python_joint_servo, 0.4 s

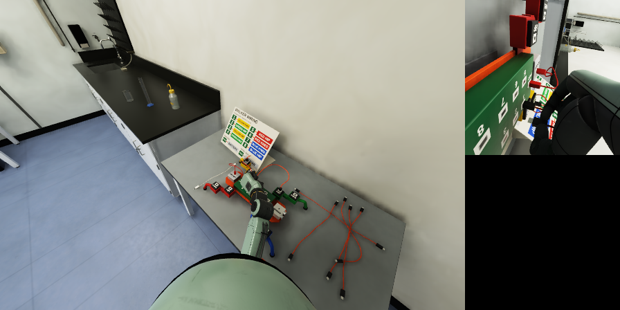R joints 20 -4 119 29 -51 -96, 629 -130 126, 71 -51 -48, 62 78 8, 2, tips 23 41 128, 25 69 130, 8 54 76, -13 52 68. Torso joints 623. Base. Head 0 44. Camera 112 0 807, 72 0 -69, 0 -100 0
arm.servo_j([0.348, -0.063, 2.082, 0.511, -0.884, -1.678])
arm.gripper.move(0.002)
arm.move_thumb(0.023, 0.041, 0.128)
arm.move_index(0.025, 0.069, 0.130)
arm.move_middle(0.008, 0.054, 0.076)
arm.move_ring(-0.013, 0.052, 0.068)
torso.move(0.623)
base.move(0.000, 0.000, 0.000)
head.move(0.000, 0.767)

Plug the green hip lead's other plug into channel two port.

arm.servo_j([0.349, -0.062, 2.083, 0.511, -0.886, -1.676])
arm.gripper.move(0.000)
arm.move_thumb(0.024, 0.043, 0.128)
arm.move_index(0.025, 0.065, 0.128)
arm.move_middle(0.008, 0.053, 0.077)
arm.move_ring(-0.013, 0.052, 0.069)
